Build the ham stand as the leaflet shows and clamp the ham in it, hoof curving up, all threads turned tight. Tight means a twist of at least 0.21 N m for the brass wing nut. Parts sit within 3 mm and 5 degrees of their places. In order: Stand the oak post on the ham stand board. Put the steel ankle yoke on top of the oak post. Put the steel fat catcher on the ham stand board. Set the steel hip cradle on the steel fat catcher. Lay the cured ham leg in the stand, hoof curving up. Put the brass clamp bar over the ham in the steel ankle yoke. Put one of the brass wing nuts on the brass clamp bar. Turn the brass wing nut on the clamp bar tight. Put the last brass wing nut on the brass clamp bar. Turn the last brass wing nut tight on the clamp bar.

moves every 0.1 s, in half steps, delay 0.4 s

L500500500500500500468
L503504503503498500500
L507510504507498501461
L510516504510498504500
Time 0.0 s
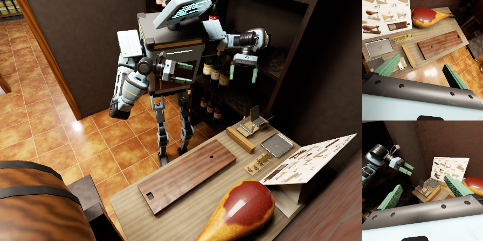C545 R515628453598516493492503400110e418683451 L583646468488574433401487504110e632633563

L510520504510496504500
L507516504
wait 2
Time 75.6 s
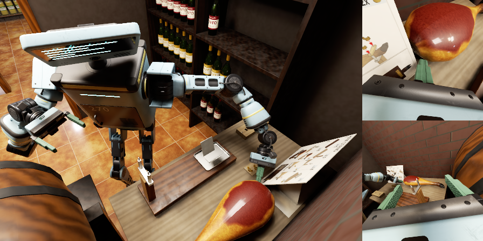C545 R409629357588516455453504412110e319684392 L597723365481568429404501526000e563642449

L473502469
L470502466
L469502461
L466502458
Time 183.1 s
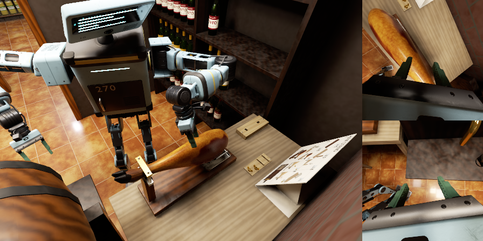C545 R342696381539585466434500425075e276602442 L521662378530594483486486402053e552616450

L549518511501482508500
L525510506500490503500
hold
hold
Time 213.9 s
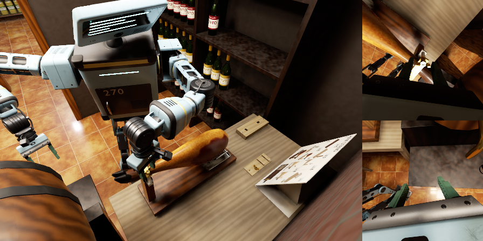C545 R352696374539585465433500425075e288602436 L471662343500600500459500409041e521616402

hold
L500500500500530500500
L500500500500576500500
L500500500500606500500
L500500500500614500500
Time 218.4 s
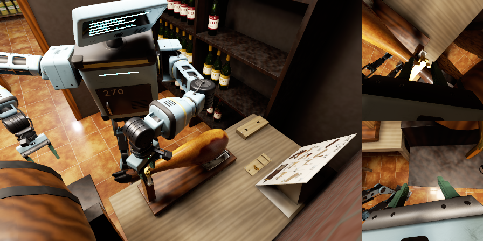C545 R352696374539585465433500425075e288602436 L471662343500600500458500409044e521615402

L500502500500514500500
L500502500500556500500
L500502500502596501500
L500502500502612501500
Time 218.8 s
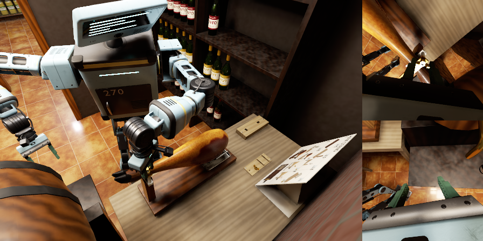C545 R352696374539585465433500425075e288602436 L471662343500600500460500408032e521615402

L500502500502614501500
L500502500502614501500
L500502500502614501500
L500502500502614501500
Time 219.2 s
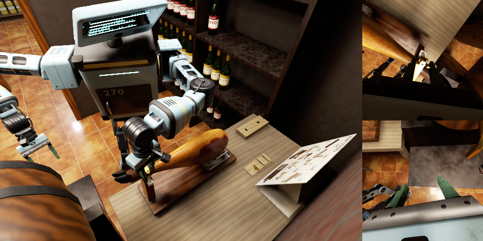C545 R352696374539585465433500425075e288602436 L471662343500600500422500438032e521616402

L500502500502614501500
L500502500502614501500
L500502500502616501500
L499502502502614501500
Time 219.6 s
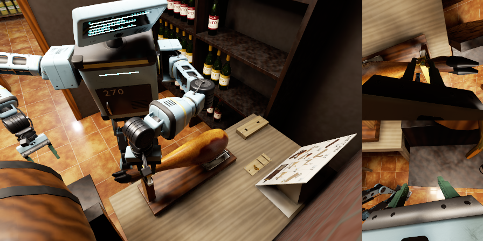C545 R352696374539585465433500425075e288602436 L471662343500600500402500518032e521617401

L499502502503614500500
L499502502503614500500
L499502502503614500500
L499502502503590500500
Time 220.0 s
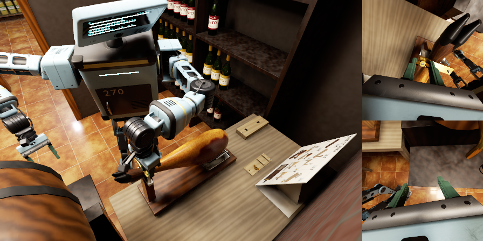C545 R352696374539585465433500425075e288602436 L471662343500600499449501586032e521617402

L499502502503544500500
hold
hold
L500500503503500500512
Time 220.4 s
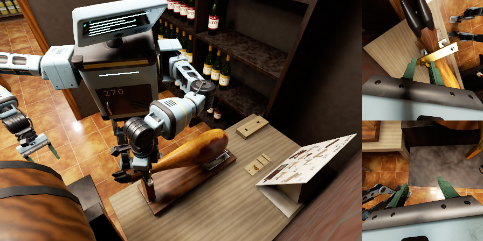C545 R352696374539585465433500425075e288602436 L471662343500600499529501596032e521618401

hold
hold
L500500500
L500500500500492500500
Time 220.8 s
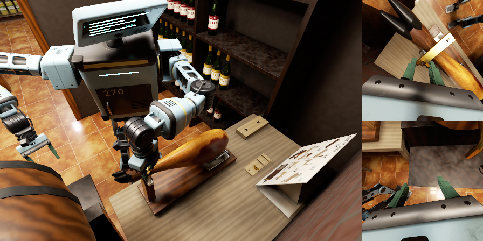C545 R352696374539585465433500425075e288602436 L471662343500600499539501592032e521618401

L500500500500452500500
L500500500500410500500
L500500500500390500500
L500500500498386499500
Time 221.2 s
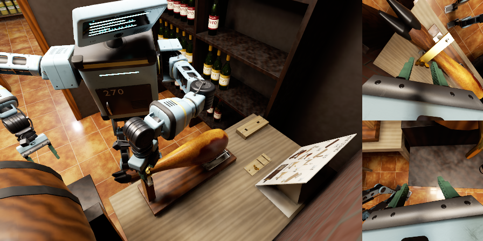C545 R352696374539585465433500425075e288602436 L471662343500600500539500592044e521618401

L500500500498386499500
L500500500500386500500e500492503
L500500500500386500500
L500500500498386499500
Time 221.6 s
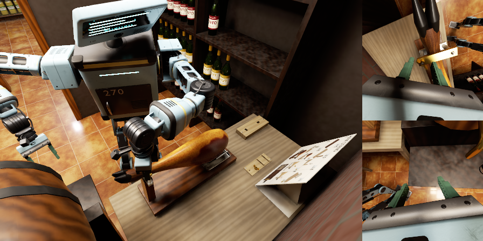C545 R352696374539585465433500425075e288602436 L471662343500600501474499597044e521618401

L500502500498386499500
L500500500498386499500
L500500500500386500500
L500500500500386500500
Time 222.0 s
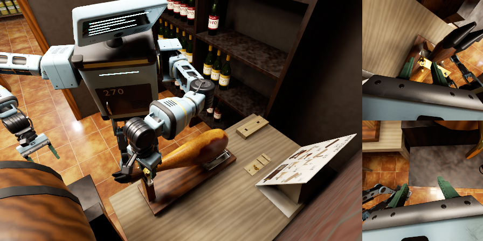C545 R352696374539585465433500425075e288602436 L471662343500600501410500544044e521617402

L500500500498386499500
L500500500498386499500
L500500500500404500500
L500500500500448500500
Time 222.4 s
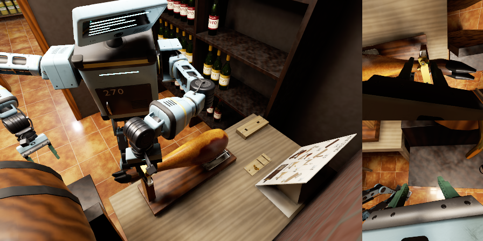C545 R352696374539585465433500425075e288602436 L471662343500600501408500461044e521616402

L500500500500484500460
L500500500500498500460
L500500500500502500463
L500500500
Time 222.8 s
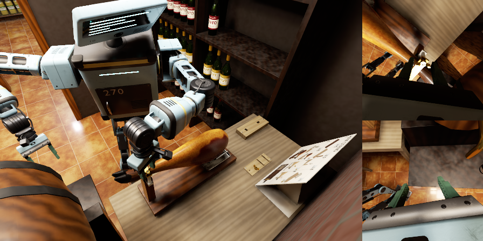C545 R352696374539585465433500425075e288602436 L471662343500600500458500409044e521616402

L500500500500518500500
L500500500500560500500
L500500500500598500500
L500500500500612500500
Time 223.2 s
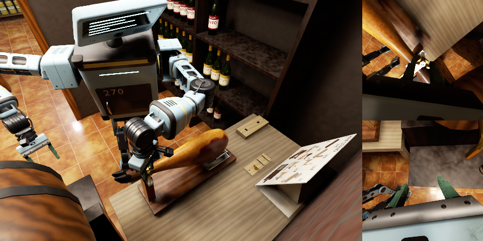C545 R352696374539585465433500425075e288602436 L471662343500600500460500408032e521616402

L500500500502614501500
L500500500502614501500
L500500500502614501500
L500500500502614501500
